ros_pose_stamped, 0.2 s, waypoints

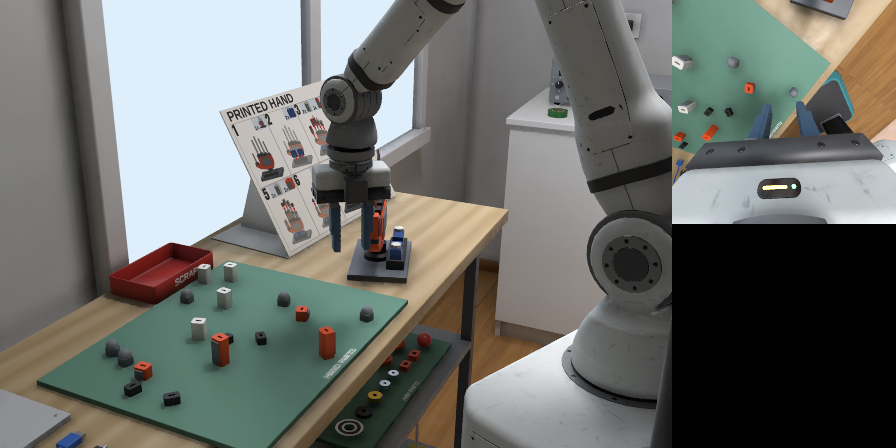R 496 77 136, 0 0 -100, -48 -88 1, 35. Base. Camera -359 812 600, 72 -59 -36, -64 -77 0
pose: {position: {x: 0.4960, y: 0.0771, z: 0.1359}, orientation: {x: 0.969, y: -0.249, z: -0.002, w: 0.003}}
gripper: {position: 0.0346}
base: {forward: 0.0000, left: 0.0000, turn_left: 0.000}

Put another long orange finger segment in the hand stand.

pose: {position: {x: 0.4425, y: 0.1564, z: 0.1040}, orientation: {x: 0.992, y: -0.126, z: -0.005, w: 0.003}}
base: {forward: 0.0005, left: 0.0000, turn_left: 0.000}
